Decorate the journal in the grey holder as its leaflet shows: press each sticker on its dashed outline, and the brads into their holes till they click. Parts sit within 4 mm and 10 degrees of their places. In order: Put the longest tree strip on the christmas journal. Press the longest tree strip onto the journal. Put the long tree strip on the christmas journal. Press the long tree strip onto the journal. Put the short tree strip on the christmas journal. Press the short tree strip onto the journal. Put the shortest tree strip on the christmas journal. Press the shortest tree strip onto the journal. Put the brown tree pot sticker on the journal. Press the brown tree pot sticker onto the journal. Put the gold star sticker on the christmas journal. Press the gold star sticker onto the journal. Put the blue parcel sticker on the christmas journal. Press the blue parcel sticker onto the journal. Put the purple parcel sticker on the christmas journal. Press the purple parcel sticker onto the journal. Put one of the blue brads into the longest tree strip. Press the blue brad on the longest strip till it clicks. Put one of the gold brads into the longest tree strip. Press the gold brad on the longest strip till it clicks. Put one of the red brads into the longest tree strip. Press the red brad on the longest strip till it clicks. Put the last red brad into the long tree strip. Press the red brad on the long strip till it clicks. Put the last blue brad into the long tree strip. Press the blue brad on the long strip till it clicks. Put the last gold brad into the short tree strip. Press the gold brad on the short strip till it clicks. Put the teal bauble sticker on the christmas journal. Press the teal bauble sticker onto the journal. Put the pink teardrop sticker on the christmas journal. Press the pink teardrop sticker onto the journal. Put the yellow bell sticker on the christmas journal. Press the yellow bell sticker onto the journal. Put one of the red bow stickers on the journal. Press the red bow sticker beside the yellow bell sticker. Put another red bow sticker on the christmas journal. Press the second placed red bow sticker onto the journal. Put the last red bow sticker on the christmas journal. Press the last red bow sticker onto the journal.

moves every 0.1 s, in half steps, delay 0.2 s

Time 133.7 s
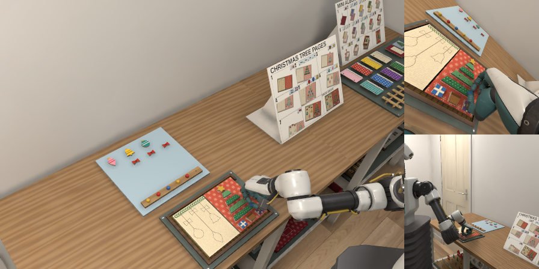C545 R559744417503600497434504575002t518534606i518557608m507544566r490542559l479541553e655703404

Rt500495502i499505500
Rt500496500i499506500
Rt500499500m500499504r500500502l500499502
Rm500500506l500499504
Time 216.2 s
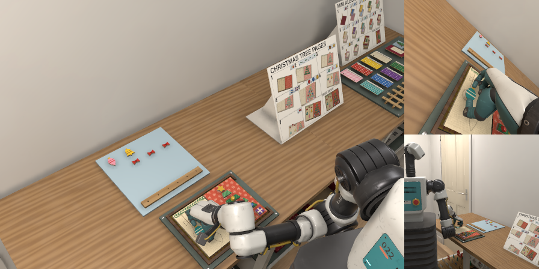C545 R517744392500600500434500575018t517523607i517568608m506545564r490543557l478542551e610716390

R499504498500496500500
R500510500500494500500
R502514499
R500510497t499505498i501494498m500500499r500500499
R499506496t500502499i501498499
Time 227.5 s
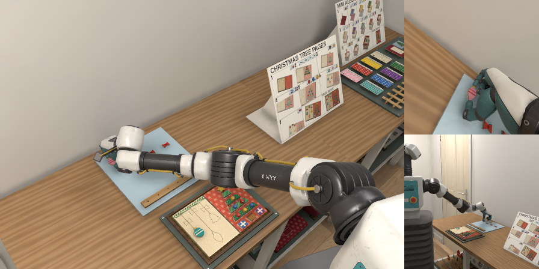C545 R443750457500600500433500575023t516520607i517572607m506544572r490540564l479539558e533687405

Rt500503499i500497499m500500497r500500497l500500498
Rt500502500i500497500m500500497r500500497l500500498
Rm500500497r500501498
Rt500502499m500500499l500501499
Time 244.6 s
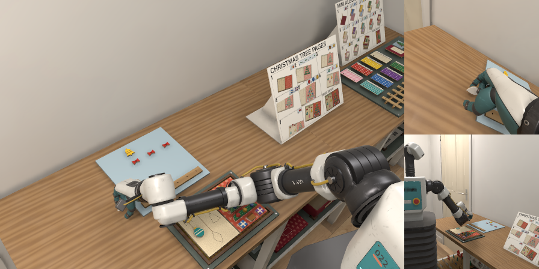C545 R459744406483598491434496575019t515523624i515570626m506544574r491540566l479539559e564705406

R500510500
R502506499
hold
hold
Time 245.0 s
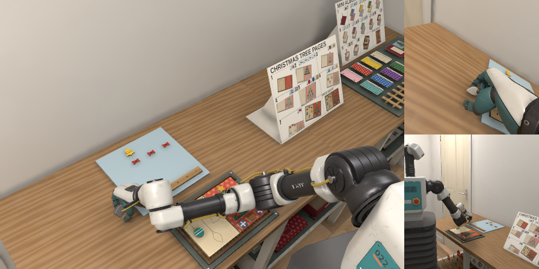C545 R458747406484598493434495575019t515523624i515570626m506543574r491540566l479539559e563707403

R502502499t500499500
R502500499t500501500i500499499
Ri500499500
R502498499t500504500i500495500
hold
Rt500504500i500494500m500501500
Rt500504500i501494500
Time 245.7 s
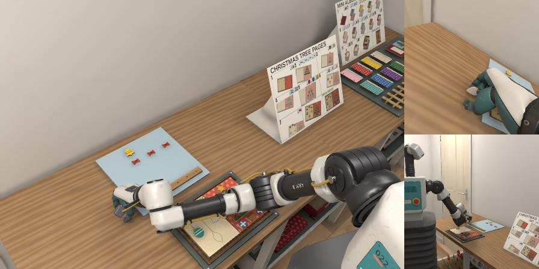C545 R459747406484598492434495575015t515525624i515567626m506543574r491540566l479539559e563707403

Rt500504500i501494500
Rt500504500i501494500
Rt499504500i500494500
Rt499504500i500494500
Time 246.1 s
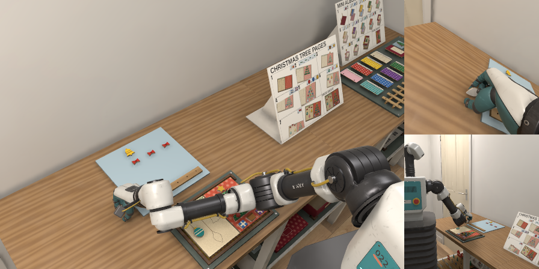C545 R459747406484598492434495575008t515529624i516560626m506544574r491540566l479539559e563707403

Rt500505500i501494500
Rt500505500i501495499
Rt500506500i500498499
Rt500504499i500495499
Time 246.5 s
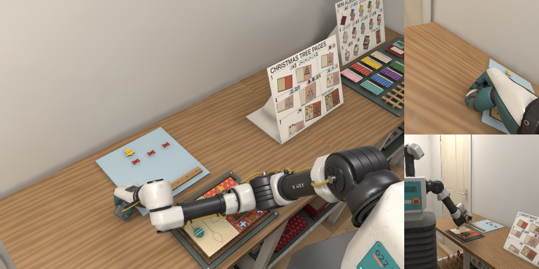C545 R459747406483598492434495575000t515534625i516554626m506544574r491540566l479539559e563707403

Rt500506498i501492498m500500497r499500498l500501498
Rr500500497l501500497
Rt500507498i501491497m500500497r500500497l501500497
Rm500500497r500500497l501500498
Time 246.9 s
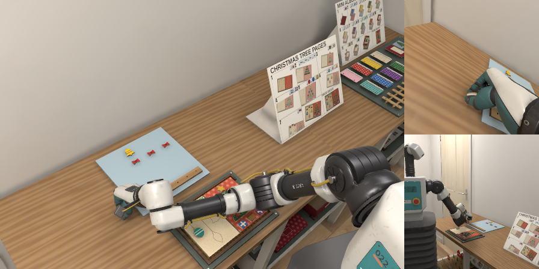C545 R459747406483598492434495575000t515534625i516553626m506544572r490540565l479539558e563707403

Rm500500497r500500497l500501498
Ri501493498m500500497
hold
Rm500500498r500501499l500501499
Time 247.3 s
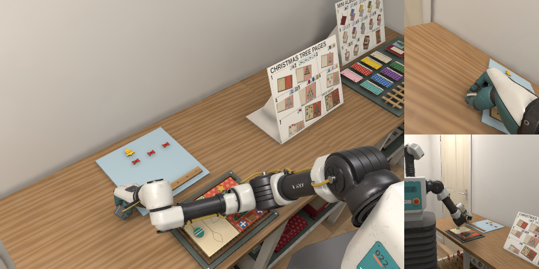C545 R459747406483598492434495575000t515534625i516552626m506544568r490540561l479540555e563707403

R501494497504500502500
R501490497505500504500
R500486493510500508500t501507498i501494498r499501499
R500486493516500514500t501506498i501495498m500500501
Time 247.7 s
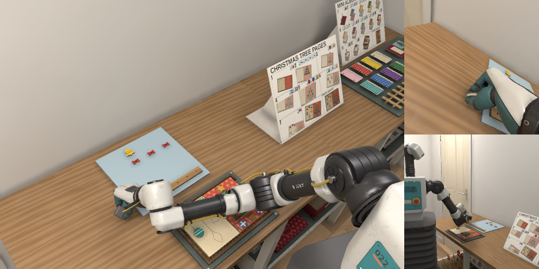C545 R459747406482598494434493575000t515534625i516552626m506544566r491541560l479541554e564707402

R501490490522500520500r500501500
R501492490524500523500r500500501l500499501
R500496488525498522500m500500501
R500500488525498522500
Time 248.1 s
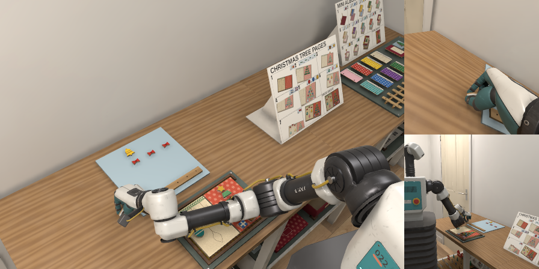C545 R458745405473596505436478573000t515535624i517553626m506544567r490541560l479541554e566710399

R501504490522500520500
R500506493517500516500t500507498i501493498
R500506496t500506498
R500504496t500505499i501494498
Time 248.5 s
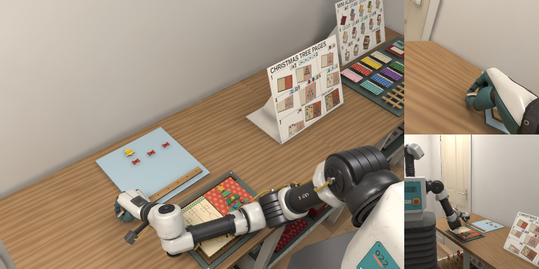C545 R457746404459589521440457567000t515535624i517553626m506544568r490541560l478540555e571714393

R501500497501500502500
hold
hold
R500498500t501504499i501495499
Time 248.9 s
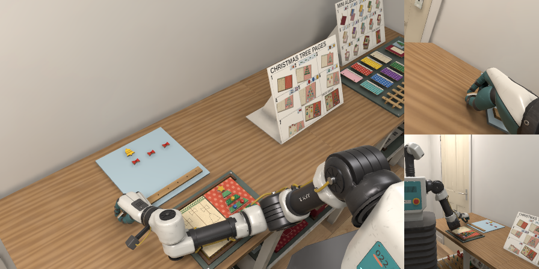C545 R457746404457588522441455567000t515535624i517553626m506544568r490541560l478540555e571714392

Rt500501500i500498500
R498496501t500499500i500501500
R497496502t500496500i500503500
R497496502t500495500i499509501
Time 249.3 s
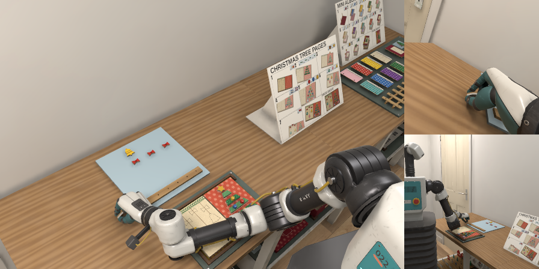C545 R457746404457588522441455567000t515535625i516553626m506544568r490541560l478540555e571714392

R498496501t500490500i498514499m500500503r500500502l500500502
R498496501t500490500i498515499m500500505
Rt500490500i499508498r500500503
Rt500491500i500502500l501500502
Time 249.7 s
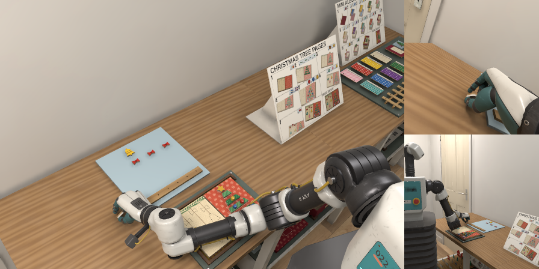C545 R456746404457588522441455567008t515530624i516561627m506544570r490541562l478540556e571714392

Rm500500502r500500502
Rt500493501i500499500r500500502
R502500499l500500501
Rr500499501
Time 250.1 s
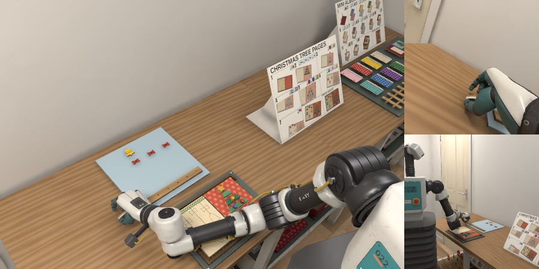C545 R456746405457588522441455567015t515525623i515566626m506544574r490541565l479540558e571714392

R503500498r500499501l500499501
R504498495t500494502
R506498491
R507498489
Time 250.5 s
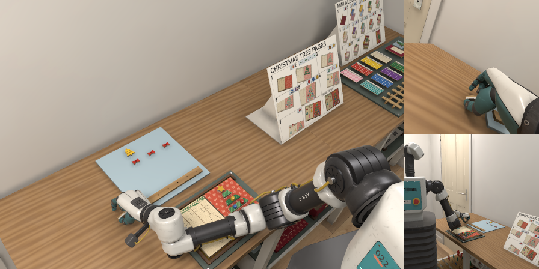C545 R456745405457588522441455567015t515525624i515565625m506544574r490540566l478539559e571714393

R508500486
R507500484
R507500481t500496501
R503500479
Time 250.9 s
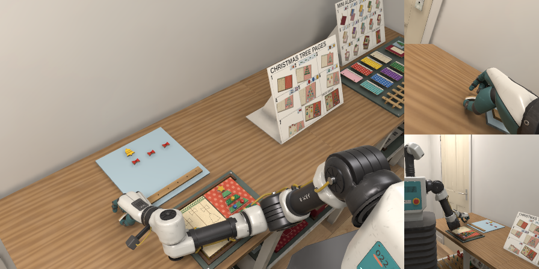C545 R458745402457588522441455567016t515524625i515565625m506544574r490540566l478539560e572714391

R500498477
R498496478t500496500
R497492483498500497500
R497486492496500493500
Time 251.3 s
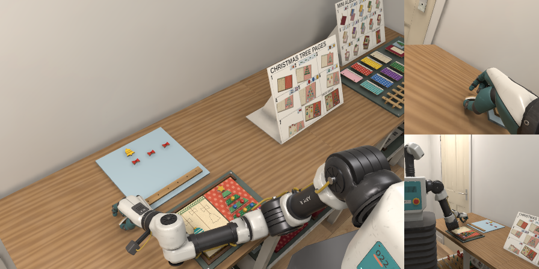C545 R458745399457588522441455567016t515524625i515565625m506544574r490540566l478539560e572715389

R497478499493502485500t500499500
R498476504488502477500t500501500
R495476508484502470500t500502500
R495480510482502467500t500503500
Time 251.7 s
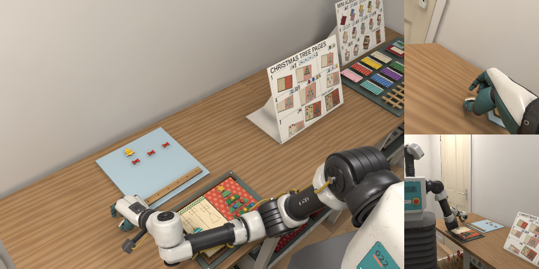C545 R457742398466592518438464569019t515521625i515565625m506544574r490540566l478539560e568714388

R495482515483504466500
R494486518483504466500t500502499
R496490517484502470500t500502499
R498492515488502477500
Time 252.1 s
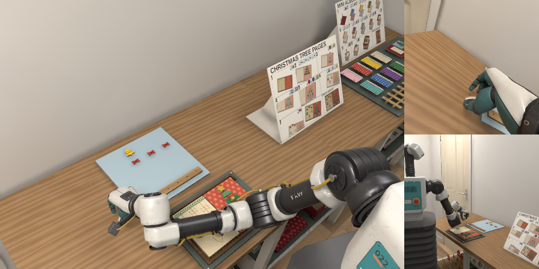C545 R457740401489599506433488574016t515524625i515565625m506544574r490540566l478539560e558710392

R499494510493502485500
R500494504
hold
hold
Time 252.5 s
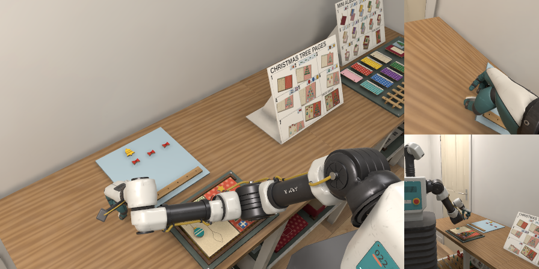C545 R457739403500600500434500575014t515525624i515565625m506544574r490540566l478539560e552707394

hold
Rt500499501i500502501
Rt500491502i499512502
Rt500479502i499525501
Rt500470500i500530499
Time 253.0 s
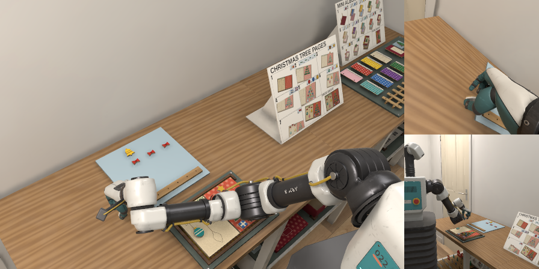C545 R457739403500600500434500575016t515524625i515567626m506544574r490540566l478539560e552707394

Rt501476498i501526496
Rt500483497i501515497
Rt500490497
Rt499493498
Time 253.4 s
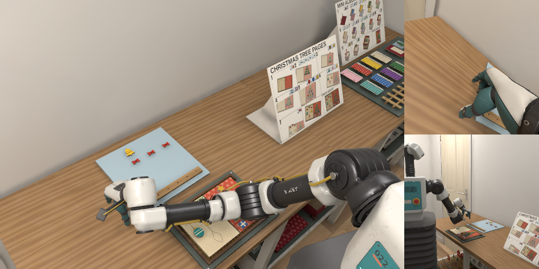C545 R457739403500600500434500575063t516494625i515601625m506544574r490540566l478539560e552707394

hold
Rt500498499
hold
hold
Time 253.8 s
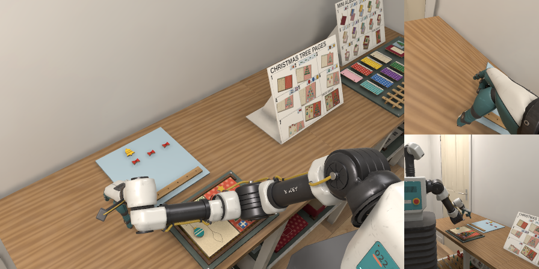C545 R457739403500600500434500575074t515485622i515605624m506544574r490540566l478539560e552707394

Rt500501500
Rt502501501
hold
Rt502501500
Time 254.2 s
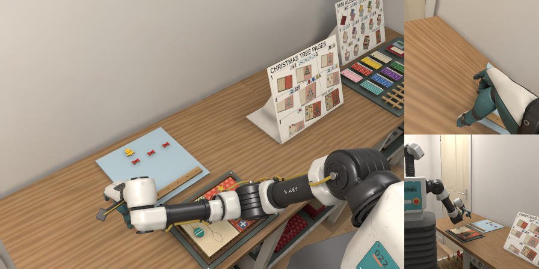C545 R457739403500600500434500575074t515486622i515605624m506544574r490540566l478539560e552707394

Rt499502500
hold
Rt499501500
Rt499501500
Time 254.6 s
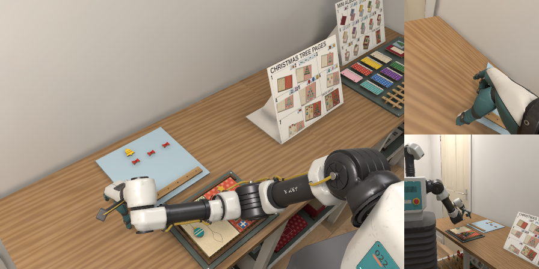C545 R457739403500600500434500575072t517488623i515605624m506544574r490540566l478539560e552707394

Rt499502500
Rt499502500
Rt500502500
Rt500502500
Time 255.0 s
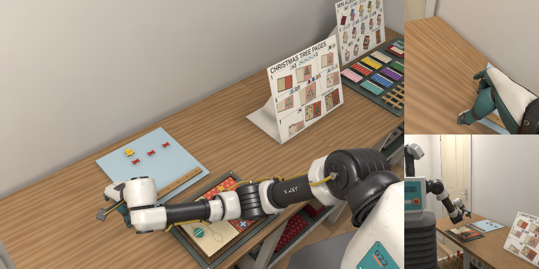C545 R457739403500600500434500575070t515490623i515605624m506544574r490540566l478539560e552707394

hold
hold
hold
hold
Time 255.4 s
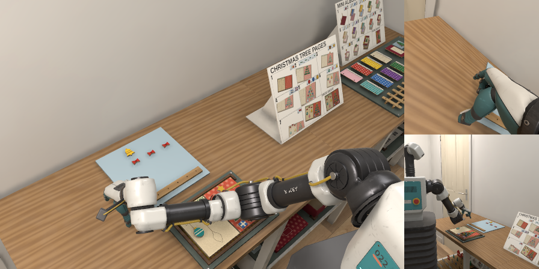C545 R457739403500600500434500575068t515492623i515605624m506544574r490540566l478539560e552707394

Rt501500500
hold
hold
hold
hold
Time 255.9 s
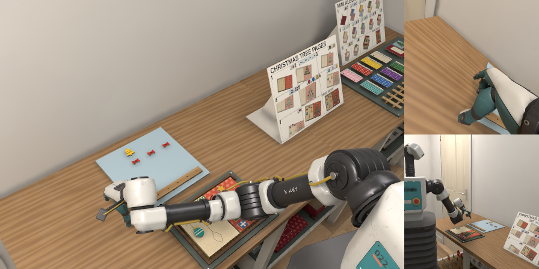C545 R457739403500600500434500575068t516492623i515605624m506544574r490540566l478539560e552707394

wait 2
R500496507498500501500t500508503i500485502
R497496521498500504500t499507502i499483498
R491496543498500508500t499504501i500486495
R485498563498498513500t500499500i501487484
R481498587497498518500t500498500i501489486
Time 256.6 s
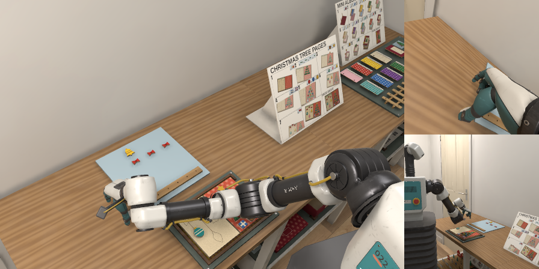C545 R456739404499600499434500575055t516497625i515591625m506544574r490540566l478539560e553706396

R476498602496500524500t500501500i501493493
R479504595497500521500t500506501i500504508m500499499r500500499l501500499
R484512573496500517500t500508501i499503509m500500497r500500497l501501498
R492518540499500510500m500500497l501500497
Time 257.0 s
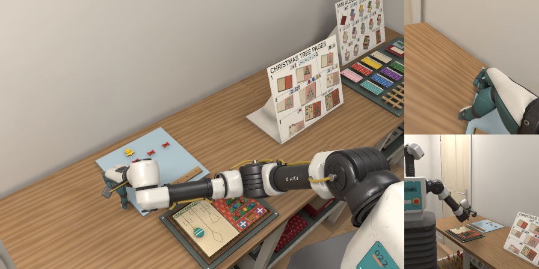C545 R451740423486599497434493574048t515498625i516577611m506544574r490540566l478539559e556698412

R497520514t500505500i500497499m500500497r500500497l500500497
R502514499m500500497r500500497l500500498
Rt500504499i500498497m500500497r500501498l500501498
Rt500504499i500497495m500500497r500501498
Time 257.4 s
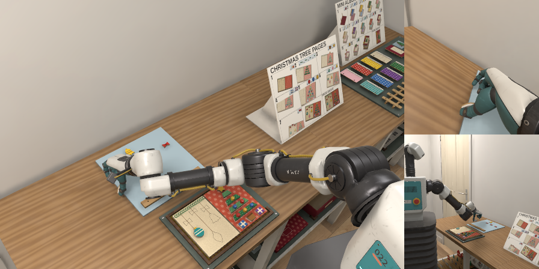C545 R449744431481598496434490574040t515506626i515579617m506544570r490540562l479539556e557697413

Rt500504499i500497495m500500497r500501498l500501498
Rt500505500i501497496m500500497r500501498l500501498
Rt500505500i501497497r500501498l500501498
R501496497t500504500i500498497m500501498r500501498l500501498
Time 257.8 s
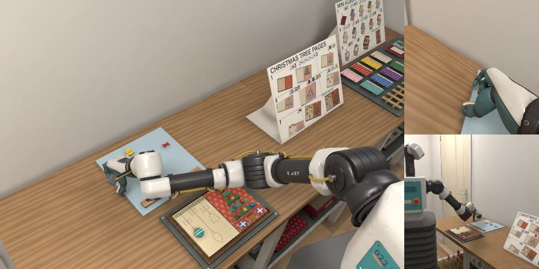C545 R449744431480598496434490574034t515510625i516575612m506544567r490541560l479540554e557697413

Rt500504498i501494495m500501498r499501498
Rt500505492r499501498
Rt500504491l500500499
Ri500499500m500500499r500501499
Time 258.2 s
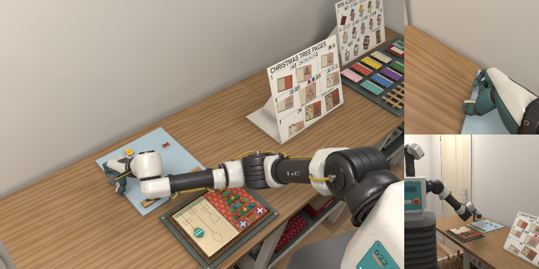C545 R449744431480598496434490574025t515517623i517569606m506545564r490542557l478542552e557697413

Rt500500495i500499500
Rt500500496i500498500
Ri500498500
Rt500500497i500498500
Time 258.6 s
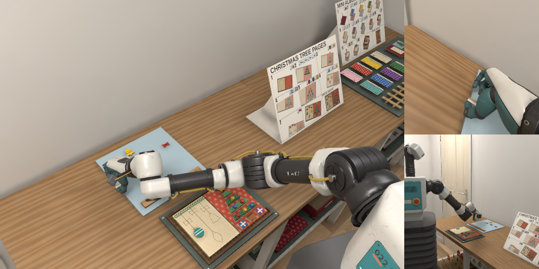C545 R449744431480598496434490574021t516520614i518567606m507545563r490543556l478542551e557697413

Rt501499494i499509502m500499508r500498507l501498506
Rt501498494
R502496499t501498495
Rm500500505r500500502
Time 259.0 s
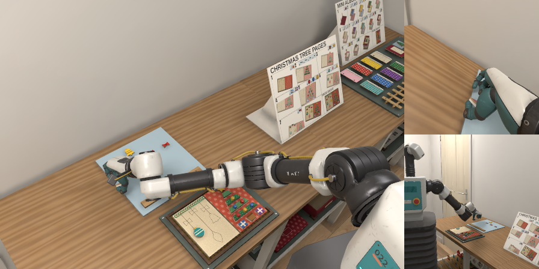C545 R449744431480598496434490574022t516520608i517570607m507544567r490542560l478540554e557697413

Rr500500502l500500502
Rr500500502
Rt500498499l500500502
Rr500499501
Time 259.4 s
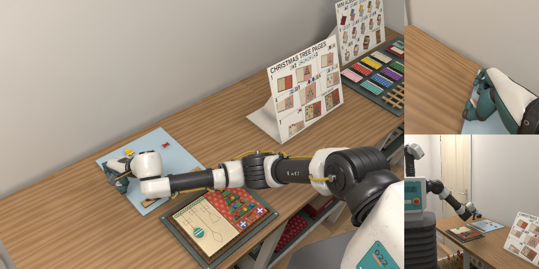C545 R449744431480598496434490574025t517520605i517575607m507544574r490541565l478539558e557697413

Rr500499501
Rt501498499
hold
hold
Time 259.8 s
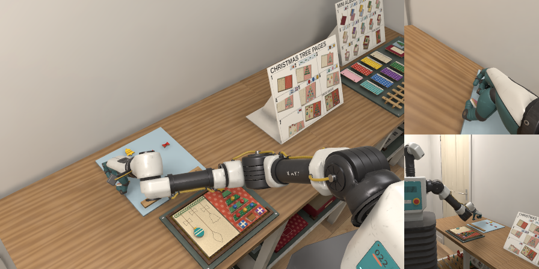C545 R449744431480598496434490574025t517519606i517575607m507544574r490540566l478539559e557697413

R502496499497500502500
R502496499496498505500
R502496499492498510500
R502498499488498515500t500498500
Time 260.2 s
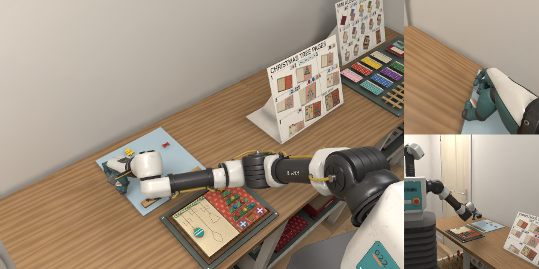C545 R449744431480598495434490574025t518519606i517575607m507544574r490540566l478539559e557697413

R502498499482498521500
R502498499480496524500
R502506499480496522500t501499499
R502514499484498517500t501500499
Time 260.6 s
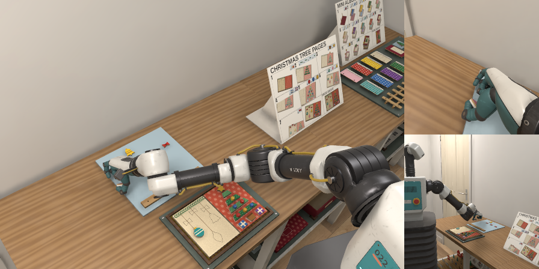C545 R449745430469594486434490574026t518518606i517575607m507544574r490540566l478539559e561695418

R501518497492500510500t501500499
R502518496t501500499
R501512497498500501500
hold
